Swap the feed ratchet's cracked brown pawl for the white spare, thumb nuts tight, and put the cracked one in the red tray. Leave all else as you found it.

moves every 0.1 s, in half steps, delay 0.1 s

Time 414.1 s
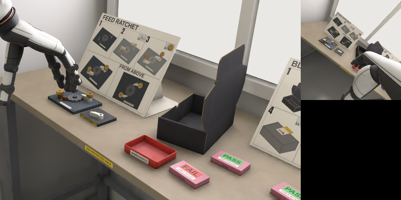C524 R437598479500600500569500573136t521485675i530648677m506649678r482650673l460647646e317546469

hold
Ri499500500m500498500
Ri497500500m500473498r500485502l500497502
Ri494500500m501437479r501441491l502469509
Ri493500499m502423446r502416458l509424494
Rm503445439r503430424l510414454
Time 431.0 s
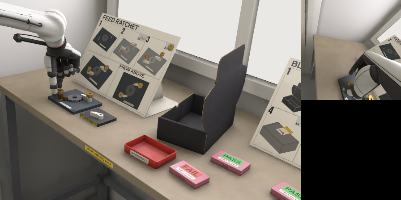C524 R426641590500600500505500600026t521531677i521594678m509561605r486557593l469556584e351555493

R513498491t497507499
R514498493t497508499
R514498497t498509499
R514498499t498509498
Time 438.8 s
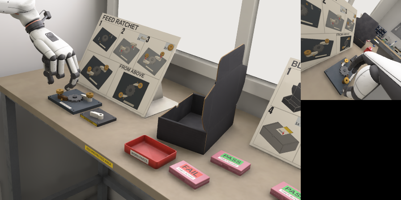C524 R430635585500600501588500452060t522526676i534607678m509607678r486557594l470556585e345559508

R500500498500558502500
R500502498498558502500
R500502496498556502500
R500502496498552502500
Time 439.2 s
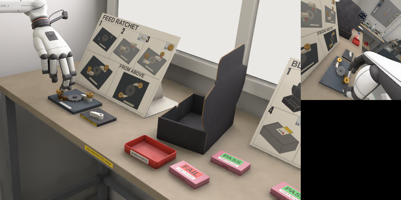C524 R429635586501600500559500419060t522526676i534607678m509607678r486557594l470556585e352570520

R500500496500544502500
R500504498500536502500
R500502498500520500500
hold
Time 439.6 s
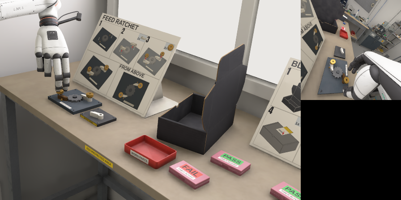C524 R429635586500600500529500404060t522526676i534607678m509607678r486557594l470556585e359582529

hold
R500500496
Rt500501501i500499501m500498500
R498506498t500505501i500496501m500495500
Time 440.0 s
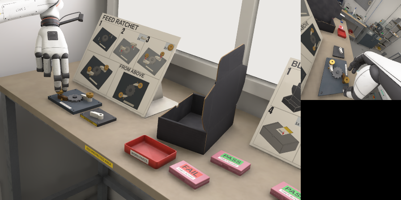C524 R429635586501600500527500404060t522526676i534607678m509607678r486557594l470556585e359583530

R498512498t500505500i500495500m500495500
R498518498t500505500i500493500m500495500
R500518498t500505500i500493500m500495500
R498518498i500494500m500495500
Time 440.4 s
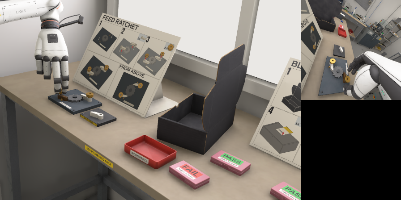C524 R429638586500600500527500404050t522531677i534602678m509602678r486557594l470556585e359583530

R500514496t500504500i500493500m500495500
R500506496t499505500i500493500m500495500
Rt499505500i500494500m500495500
Rt500505500i500493500m500495500
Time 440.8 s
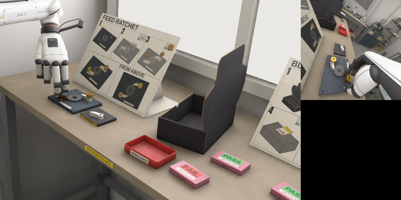C524 R429641586500600500527500404037t522536677i534593679m509596678r486557594l470556585e359582529

Rt500505500i500493500m500495500
Rt500506500i500493500m500495500
Rt500505500i500493500m500494500
Rt500506500i500498499m500494500
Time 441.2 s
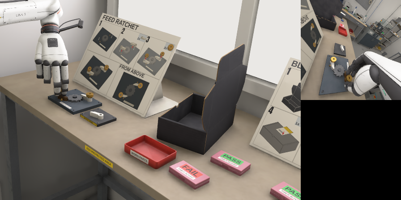C524 R429641586500600500527500404024t521542677i534585679m509589678r486557594l470556585e359582529

R500500498500498500500t500501500m500494500
R500498498500482500500t500502500i499497499m500499500
R500498498500460500500t500507498i499492499m500498498r500500499l500500499
R498496498500446500500t501512496i499491498m500496497r500500496l501500496
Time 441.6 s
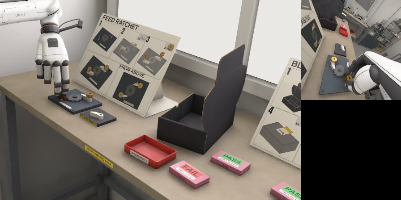C524 R429641585500600500532500405019t521544677i534584678m509584679r486557594l470556585e358580528

R498498498500442500500t501515495i499491497m500495497
R498498498502440500500t501516496m500494498r500500496l501501496
R498496498502442500500t501516496i498491497r500500496l501501496
R498496498502442498500r500500496
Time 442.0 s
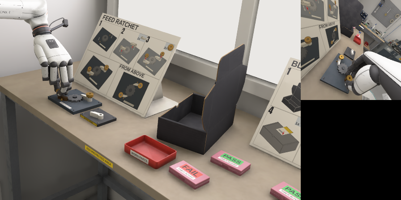C524 R429642585500600499568500427016t522546677i535582678m509584677r486557590l470556581e350567518

R498496496500440498500m499493497r500501496l500501497
R498496496500440500500r499501496l500501497
R500498496502440500500
R500496494502440500500r499501496l500501497
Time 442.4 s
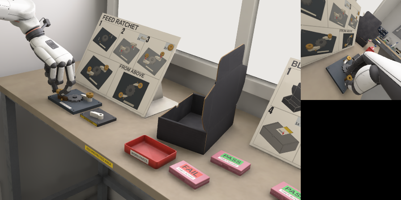C524 R429641585500600499593500463015t522546677i535582679m508584678r486558585l470558576e344558506

R498496494502440500500
R500498494502442500500
R500498494502440498500r500502498l500501498
R500496494502456498500
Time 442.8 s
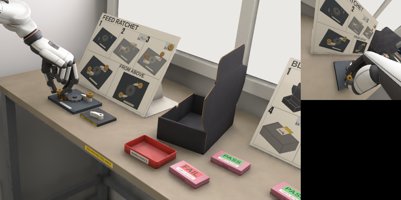C524 R429641585499600499600501507015t522547677i535582679m508584678r486558581l469559574e340552495

R500496494502482500500
hold
hold
Rt499511497i498493498m500496498r500501500
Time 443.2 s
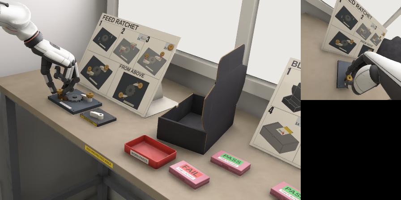C524 R429641585500600500596500527015t522547677i535582679m508584678r486560580l469560572e338551491

Rt500503499i499498499m500499499
Rt500499500i500501500m500501500r500499500
Rt500498500i500501500m500501500r500499500
Rt500498500i500501500m500502500
Rt500498500i500502500m500502500
Rt500495500i499507499m500506500r500499502l500499502
Rt499494500i500512499m500507500r500499506l501498505
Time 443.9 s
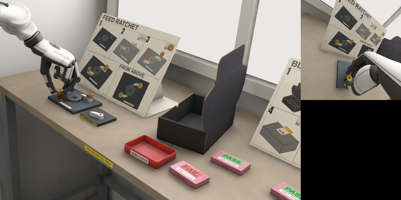C524 R429641585500600500596500527021t522544677i535586679m508587678r486560580l469560572e338551491

Rt499496500i499509499r500499505l502496506
Ri499503500r500499509l501498507
Rm501501500
Rr500499506l500500504
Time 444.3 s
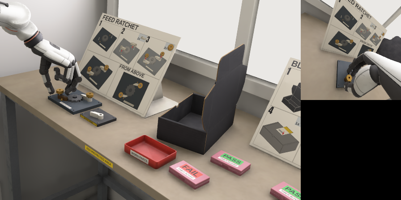C524 R429641585500600500596500527035t522539677i534596678m508594678r486558587l470556578e338551491

hold
Rr500500503l500500503
R500494498500504500500
R500484498500526500500l501500502
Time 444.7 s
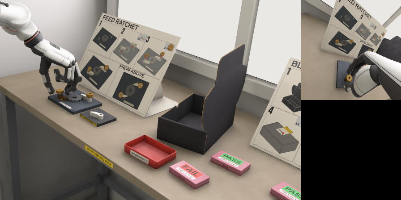C524 R429641585500600500596500527035t522538677i533595678m509594678r486557593l469556583e338551491

R498478500500548500500
R498482500500558500500
R500492500500558500500
R500494500498558500500
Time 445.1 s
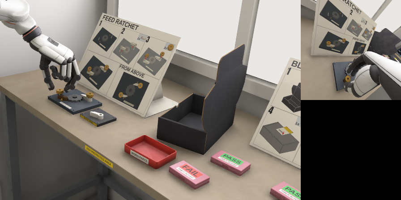C524 R429638585500600501600500497035t522538677i533594678m509594678r486557594l470556585e339552496

R500494500498554500500
R500496500498532500500
R498500498498510500500
hold
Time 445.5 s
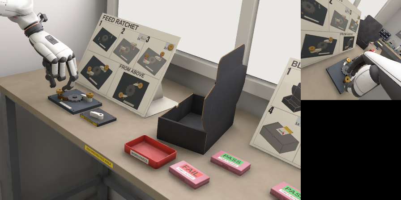C524 R429637585500600500593500463035t522538677i533594678m509594678r486557594l470556585e343557505

hold
hold
Rt500502500i500499500
R502504498t500506500i500494500m500495500
R502510498
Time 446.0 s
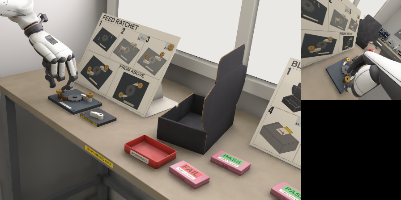C524 R429637585500600500593500463034t522539677i533594678m509594678r486557594l470556585e343557505

R500512498t500505500i500494500m500495500
R500512496t500505500i500494500m500495500
R500510496t500505500i500494500m500495500
R500508498t499500500i500494500m500495500
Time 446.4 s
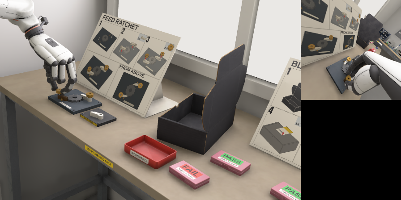C524 R429640585500600500593500463021t522545677i534587678m509588678r486557594l470556585e343557506

Ri500499499m500495500
R500502498500496500500t500507498i500497499m500499499r500500499
R500500498500476500500t501514496i499495498m499498498r500500496l500500497
R498500498500454500500t502519495i499492498m499495497l500500496
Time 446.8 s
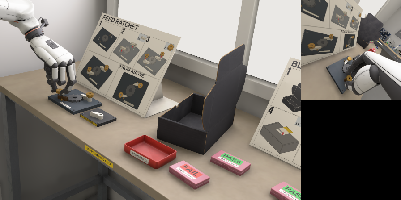C524 R429641585500600500593500463018t521544677i534584678m509584678r486557594l470556585e343557506

R500498496500444500500t501517496r500500496l501500496
R500498496502442500500t501517495i498492497m500494498r499500496l501501496
R502498496502440500500r499500496
R500498494502440500500i498492497r500501496l501501497
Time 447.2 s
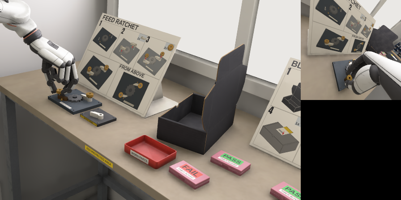C524 R429641585500600499600500501016t522547677i534583678m508584677r486557589l470556580e340553497

R502498494502442500500r500501496l500501497
R502498494502444500500
R502498496502446500500r500501496l500501497
R502500496502450500500
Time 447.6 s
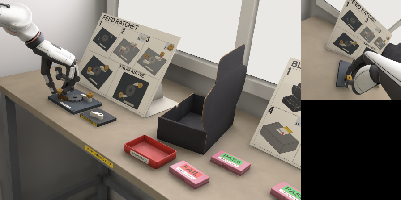C524 R429641585500600499590500543016t522547677i534584678m509584677r486558584l470558576e338550489

R502500496502454502500i498491497r500501497l500501497
R502498496502456502500r499502498
R502500496500456500500
R502500496500456500500
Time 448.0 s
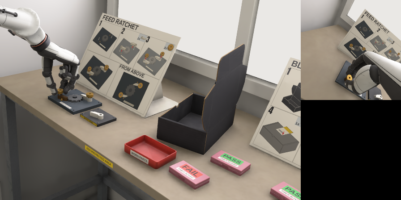C524 R429641585500600499569500572016t522547677i534584678m509584677r486559581l469559573e340550487

R502498496502454502500r500502499
R504500496502450502500
R504500496500446502500
R502500496500444502500
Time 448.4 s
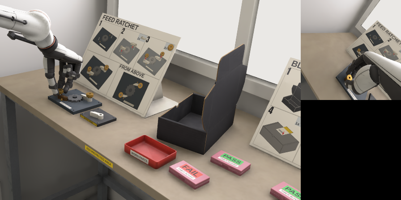C524 R429641585501600499540500592016t522547677i534584678m509584677r486561580l469559572e344551488

R502500496500442502500
R504500496500442502500
R504500496500442502500
R502500496500440502500
